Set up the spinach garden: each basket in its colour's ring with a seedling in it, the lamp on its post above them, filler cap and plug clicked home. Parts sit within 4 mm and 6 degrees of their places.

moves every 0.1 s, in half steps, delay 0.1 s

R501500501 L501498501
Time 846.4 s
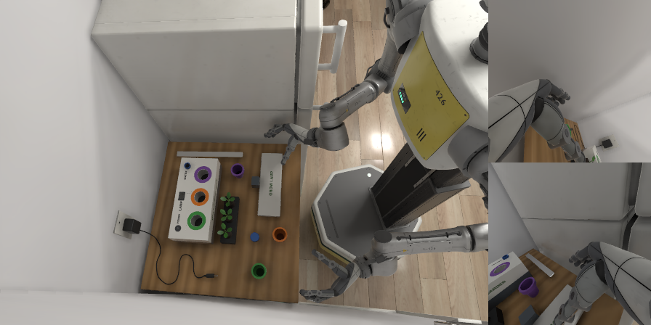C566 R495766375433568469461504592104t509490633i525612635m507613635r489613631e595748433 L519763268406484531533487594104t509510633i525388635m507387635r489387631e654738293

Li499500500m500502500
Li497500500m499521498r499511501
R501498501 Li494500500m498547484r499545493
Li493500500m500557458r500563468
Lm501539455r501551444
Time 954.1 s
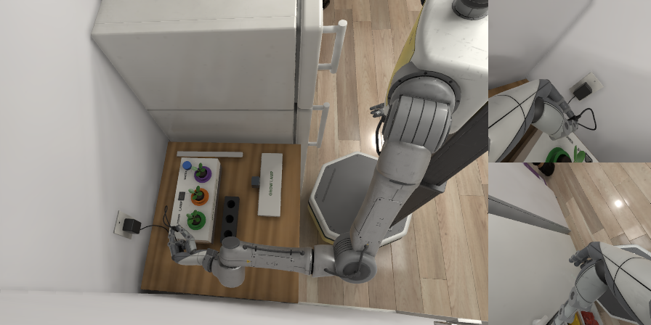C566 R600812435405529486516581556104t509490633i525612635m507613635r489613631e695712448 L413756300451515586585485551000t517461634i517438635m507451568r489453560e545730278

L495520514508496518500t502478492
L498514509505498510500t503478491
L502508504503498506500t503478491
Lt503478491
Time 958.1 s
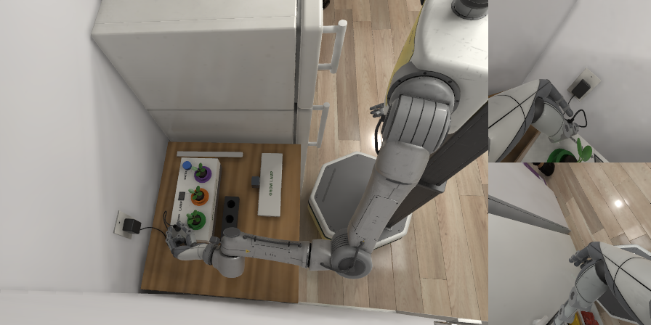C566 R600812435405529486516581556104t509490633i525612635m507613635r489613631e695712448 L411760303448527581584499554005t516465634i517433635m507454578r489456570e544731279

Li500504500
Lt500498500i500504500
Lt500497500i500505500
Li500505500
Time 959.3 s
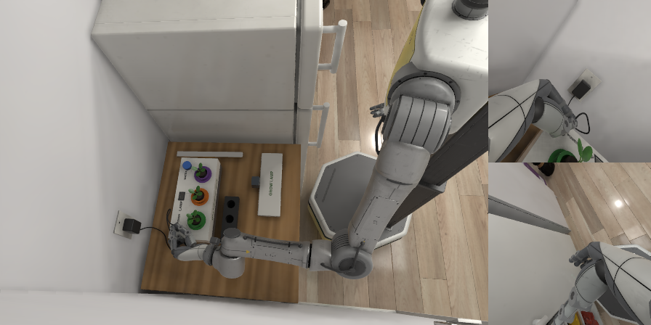C566 R600812435405529486516581556104t509490633i525612635m507613635r489613631e695712448 L411760303448526581584499554000t517456634i518444636m507453577r489456568e544731279

Lt502483493i504521491m500500497r500500497
Lt501488496i503516494m500499498r500499498
Lt500494498i502510496m500499500r500499500
hold
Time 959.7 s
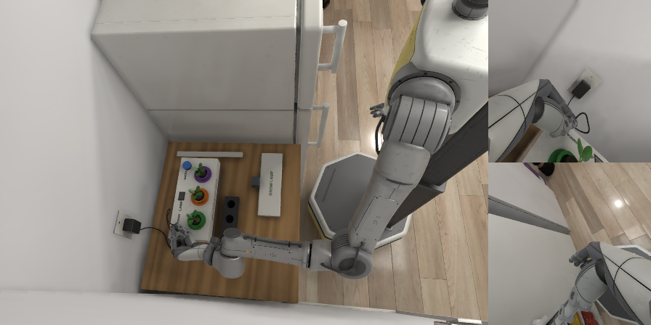C566 R600812435405529486516581556104t509490633i525612635m507613635r489613631e695712448 L411760303448526581584499554000t517456633i518443636m507453573r489456565e545731279

Lt500495499i500511497m500500502r500500502
L500502506
L500508506m500501502r500501502
L500514506
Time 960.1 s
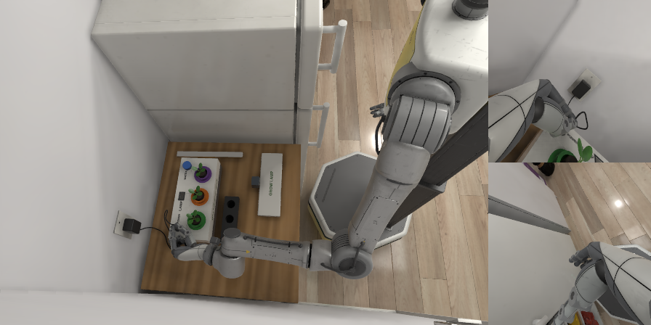C566 R600812435405529486516581556104t509490633i525612635m507613635r489613631e695712448 L411760303448526581584500554000t517457634i518443636m507452574r489455566e544731279

L500518506
L499520507
L499522507
L499526507
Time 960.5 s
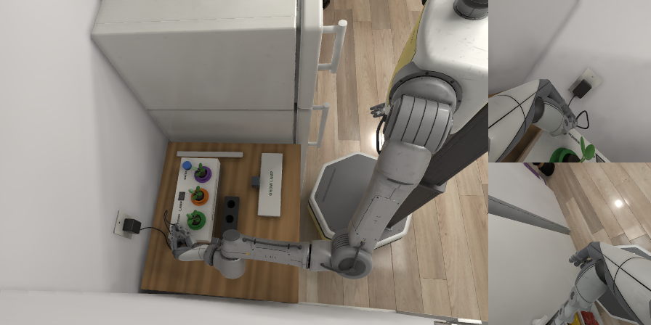C566 R600812435405529486516581556104t509490633i525612635m507613635r489613631e695712448 L411761302448525581584500554000t517456634i518444636m507453576r489456568e544730279

L498530509
L498532509
L498536509
hold
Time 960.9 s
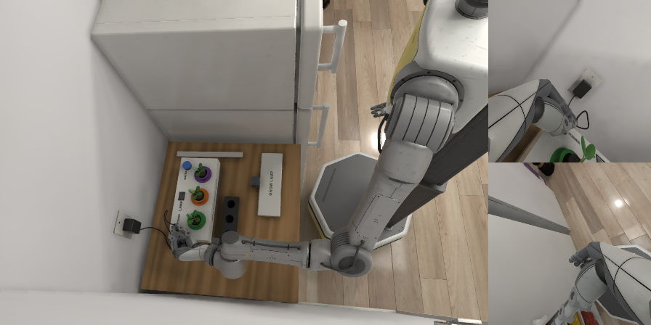C566 R601812435405528486516581556104t509490633i525612635m507613635r489613631e695712448 L411762302447525581584501554000t518456634i518445635m507453576r489456568e543731280

hold
hold
L498538509497502492500
L498540509495502490500
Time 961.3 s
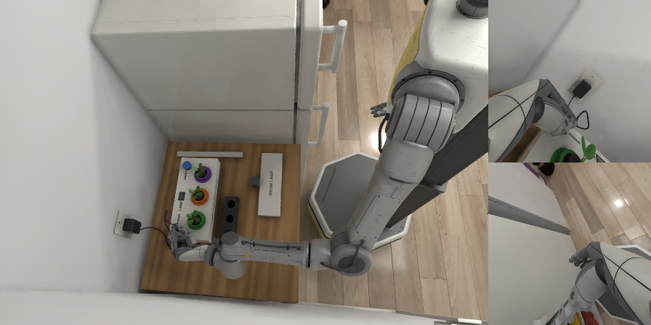C566 R601812436405528486516581556104t509490633i525612635m507613635r489613631e695712449 L411762302447525581584501554000t518456634i518445635m507453576r489456568e542731280

L500542508
L499544510
hold
hold
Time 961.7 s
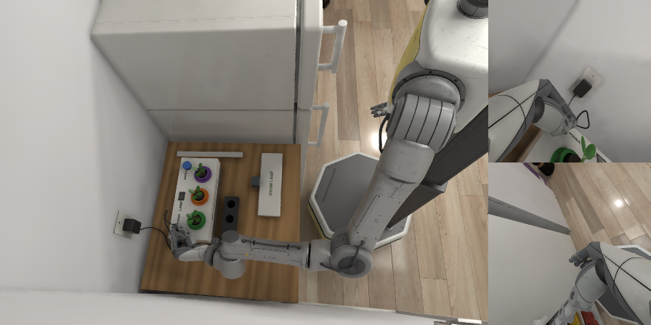C566 R601812436405528486516581556104t509490633i525612635m507613635r489613631e695712449 L411762302448526581584500554000t518456634i518445635m507453576r489456568e542730279

L498546509
L498548509497502492500
L499550510
hold
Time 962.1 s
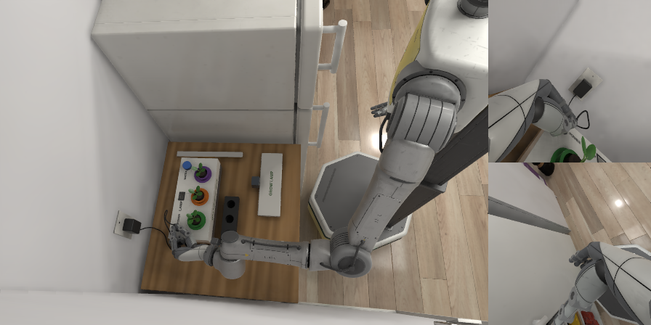C566 R601812436405528486516581556104t509490633i525612635m507613635r489613631e695712449 L411762302448526581584500554000t518456634i518445635m507453576r489456568e542730279

hold
L499538507
L499524507
L499512507
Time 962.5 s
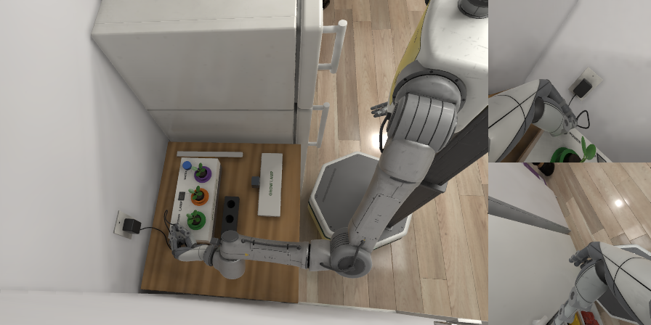C566 R601812436405528486516581556104t509490633i525612635m507613635r489613631e695712449 L411762302448527581584499554000t518456634i518445635m507453576r489456568e542730279

L500500506t500495498m500500501
L500492506t500499499i501503499m500500502r500500501
L500488506t499505500i499495500m500500503r500500503
L500488506t499509501i499489500m500500503r500500503
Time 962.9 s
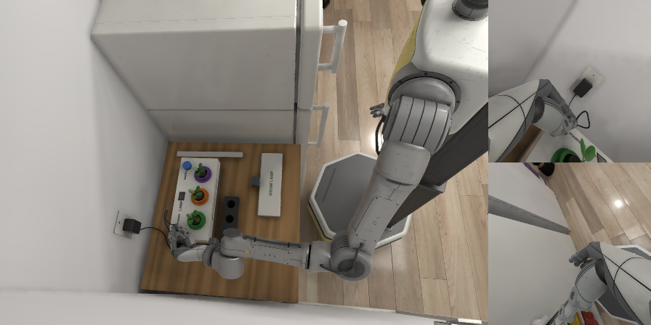C566 R600812435405529486516581556104t509490633i525612635m507613635r489613631e695712449 L411761302450529581585497553000t517457634i518445635m507453577r489456568e544730278

Lt498509501i498488500
L502496504i499491500r500500501
Li500497500m500500501
hold
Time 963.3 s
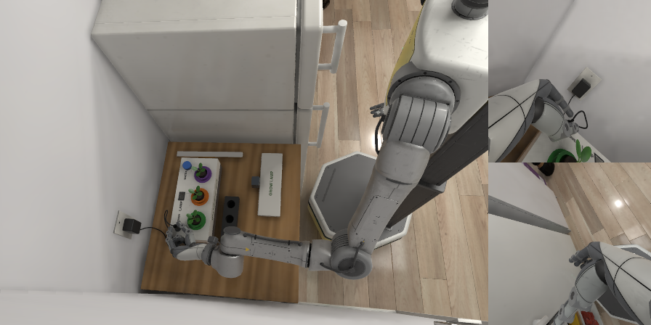C566 R600812436405529486516581556104t509490633i525612635m507613635r489613631e695712448 L411760303450529581585498553007t516466635i517433635m507453580r489456571e544730279

hold
hold
L501500501
hold
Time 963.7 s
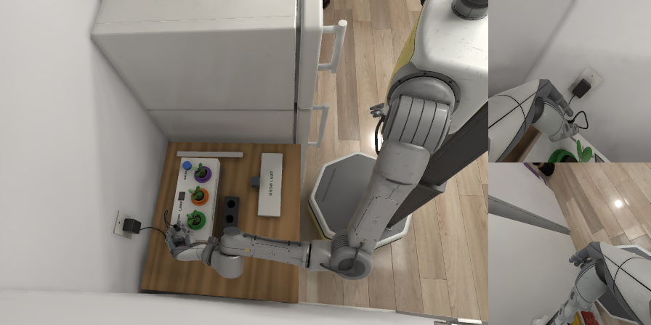C566 R600812435405529486516581556104t509490633i525612635m507613635r489613631e695712448 L411760303450529581585498553008t516466635i517433635m507453580r489456571e544730278

hold
hold
L499502504
L497504506t501497500i500501500
Lt501494500i500504500
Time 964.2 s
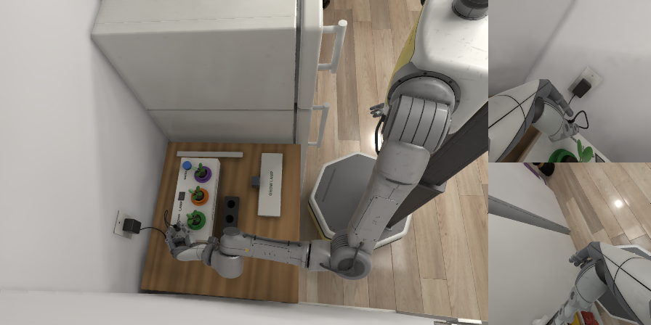C566 R600812435405529486516581556104t509490633i525612635m507613635r489613631e695712448 L410761303450529581585498553007t516466635i517433635m507453580r489456571e544730278

Lt501494500
Lt501495500i500504500
Lt501495500i500504500
Lt500500499i500504500
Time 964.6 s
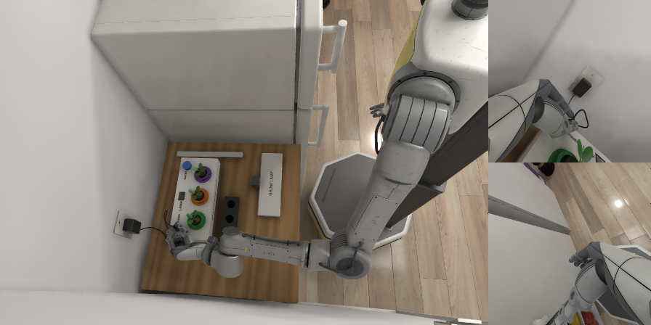C566 R600812435405529486516581556104t509490633i525612635m507613635r489613631e695712448 L410761303450529581585498553000t517460635i517437635m507453580r489456571e543730279

L500498503i501505500
Lt501492498i501506498m500500499
Lt502480494i502514494m500500497r500500497
Lt502478492i503517492m500500496
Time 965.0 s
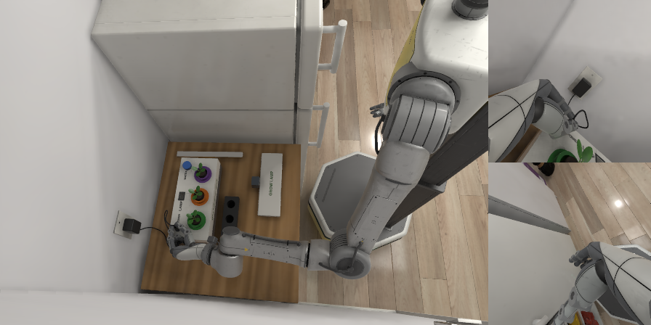C566 R600812435405529486516581556104t509490633i525612635m507613635r489613631e695712448 L410761303450529581585498553000t517459634i517441635m507453580r489456571e543730279

Lt502479492i503518492r500500497
Lt502479492i503519492m500500497r500500497
Lt502478491i504520491m500500497r500500497
Lt502478491m500500497r500500497
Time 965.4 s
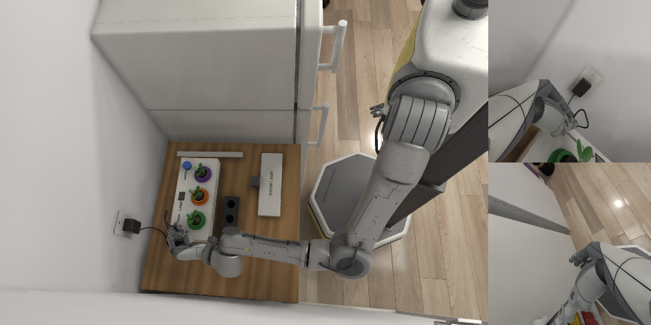C566 R600812435405529486516581556104t509490633i525612635m507613635r489613631e695712448 L410761303450529581585498553000t517457634i517440635m507453575r489456566e543730279

Lt502477490i504521490m500500497r500499497
Lt502476490i504522490m500500497r500499497
Lt503475489i504523489m500500497r500499497
Lt503473488i504525488m500500497r500499498
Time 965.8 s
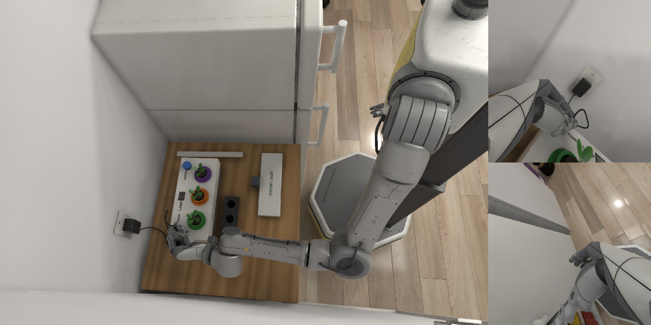C566 R600812435405529486516581556104t509490633i525612635m507613635r489613631e695712448 L410761303450529581585498553000t517457634i519440635m507453572r489455563e543730279

Lt504469485i505529485m500499497
L500498503t504469485r500498499
Lt504468484i506530484
Lt504467484m500499499
Lt504467483i506531483
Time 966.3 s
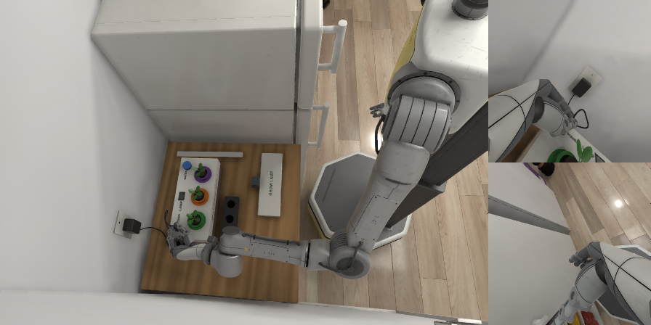C566 R600812435405529486516581556104t509490633i525612635m507613635r489613631e695712448 L410761303450529581585498553000t517457634i518441635m507452568r489453560e543730279

L501498501t504466482i506532482
L504500501t505465481i507533481
L504502501t505464481
L503506503t505464481i507535480
L503512503t505461478i508537477
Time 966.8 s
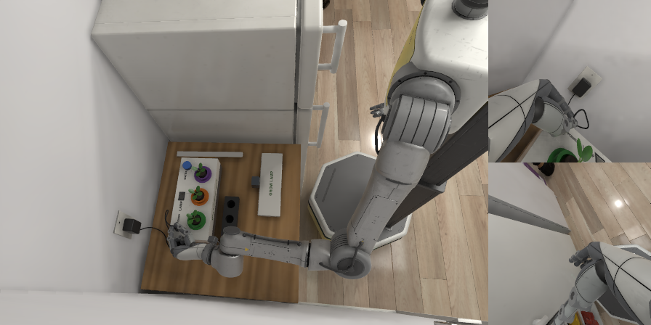C566 R600812435405529486516581556104t509490633i525612635m507613635r489613631e695712448 L410761303449529581585498553000t517456634i518440635m507451568r489453560e544730279

L501516501t505461478
L501520501t505461478
L501522501t505461478e497496494
L501522501t505461478e498496496
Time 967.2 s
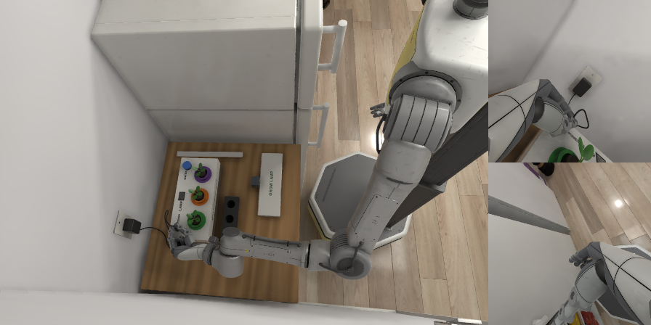C566 R600812435405529486516581556104t509490633i525612635m507613635r489613631e695712448 L410762303449528581584498553000t517456634i518440635m507451568r489453560e543730278

L501520501t505461478e499498499
Lt505461478e499500501
L500522503t505461478
Lt505461478
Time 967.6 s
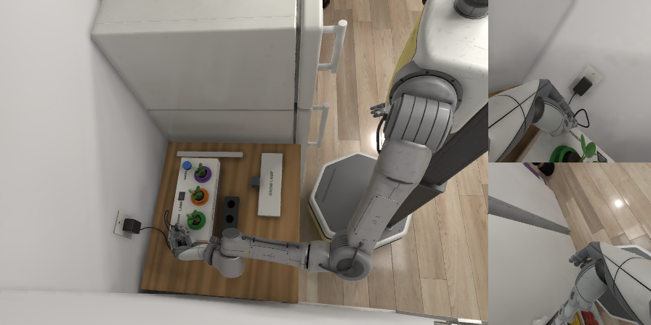C566 R601812436405528486516581556104t509490633i525612635m507613635r489613631e695712448 L411763303449528581584499554000t517456634i518440635m507451568r489453560e542729278

Lt505461478
Lt505461478
Lt505461478
Lt505461478
L501516501t505461478
L501504501t505461478
L501498501t504465482i506534481m500501501r500501501
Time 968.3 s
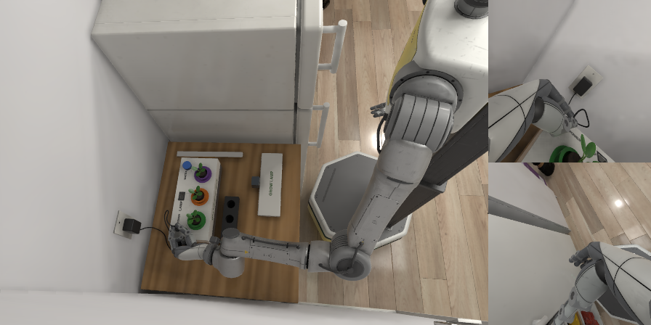C566 R600812436405528486516581556104t509490633i525612635m507613635r489613631e695712448 L411763303449528581584499554000t518456634i518440635m507451568r489453560e542729277

Lt501484492i503517492m500502504r500502504
Lt498506499i499496499m500500507r500501507
Lt498514500i498488500m500501507r500502509
Lt497515501i497487501m499500507r500502507
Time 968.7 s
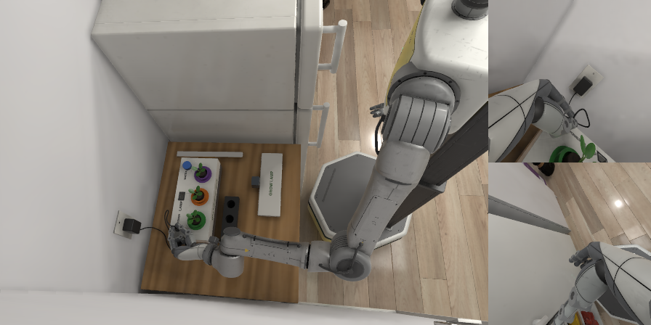C566 R600812435405529486516581556104t509490633i525612635m507613635r489613631e695712448 L411763303450529581585498553000t517458633i519439635m507452572r489455565e543729278

Lm499500502
Lt499503500i499498500m500500502
Lt500499500m500500502
Li500501500
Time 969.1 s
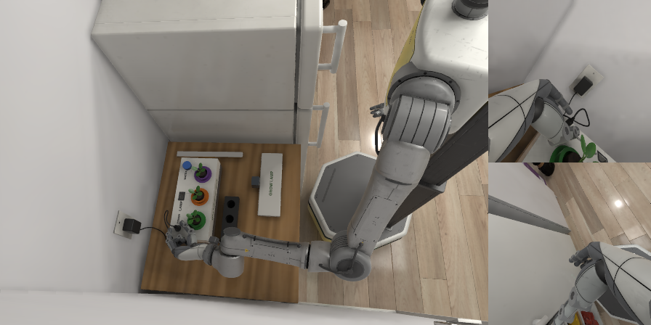C566 R600812435405529486516581556104t509490633i525612635m507613635r489613631e695712448 L411763303450529581585498553015t515471634i516428635m507453579r489457571e543729278

Lm500500502
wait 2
L509490490
L519482476
L530470467
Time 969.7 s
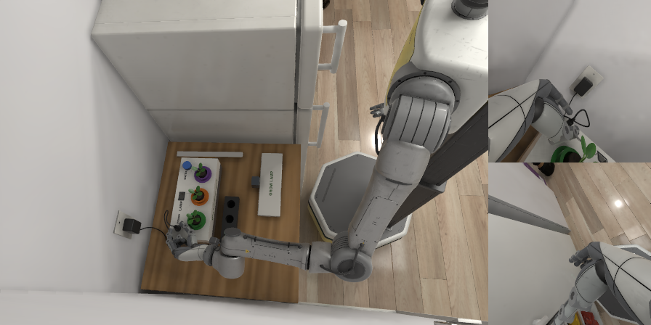C566 R600812435405529486516581556104t509490633i525612635m507613635r489613631e695712448 L412762302449529581585498553014t515470634i516428636m507453580r489457571e544729277

L534458469
L535438486
L536418505
L535410515
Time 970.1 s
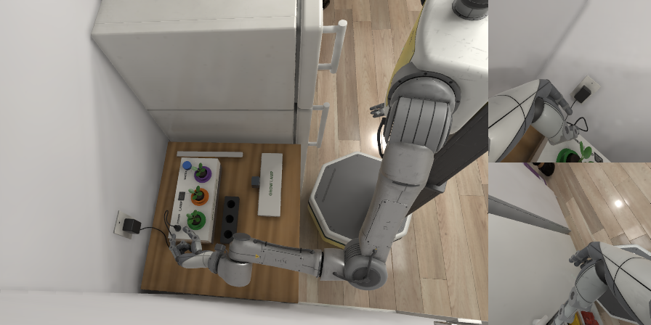C566 R600812435405529486516581556104t509490633i525612635m507613635r489613631e695712448 L418752297450529581584498553014t515470634i516428636m507453580r489457571e551727272

L533412517
L526426516
L519446512
L509472505
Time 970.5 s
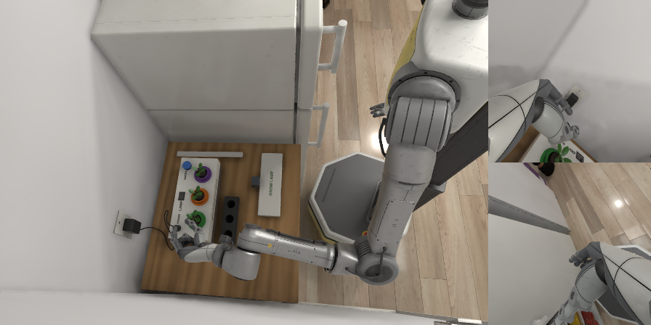C566 R600812435405529486516581556104t509490633i525612635m507613635r489613631e695712448 L424735299449530581584498554014t515470634i516428636m507453580r489457571e559731275

L503490503
hold
hold
hold
Lt499504501i500494501m499500504
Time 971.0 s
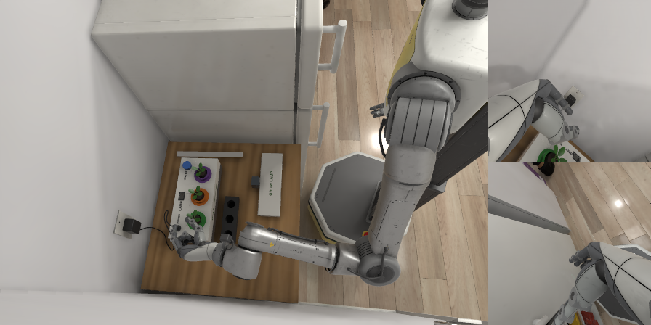C566 R600812435405529486516581556104t509490633i525612635m507613635r489613631e695712448 L425733300449529581584498553014t515470634i516428636m507453580r489457571e560731275

Lt497516502i501482502m499498521
Lt495529501i504470501m498476544
Lt495533498i507469498m498442547
Lt496523497i507479497m501446529
